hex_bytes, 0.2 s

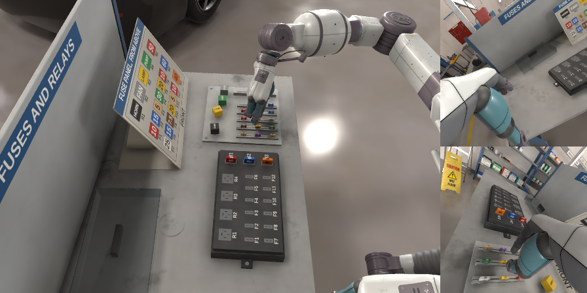R 132 844 816, -5 99 -9, -45 -10 -89, 6, tips 22 39 153, 24 77 155, 9 54 93. L 245 617 155, 0 100 0, 100 0 -4, 119, tips 22 14 152, 30 -130 154, 6 -130 154. Camera 905, 1 77 63, 100 -1 0

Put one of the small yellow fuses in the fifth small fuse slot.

8437EA88A7FC81C6B3F2D800800800800800800800800800800800800800800800000800800800800800800800800800
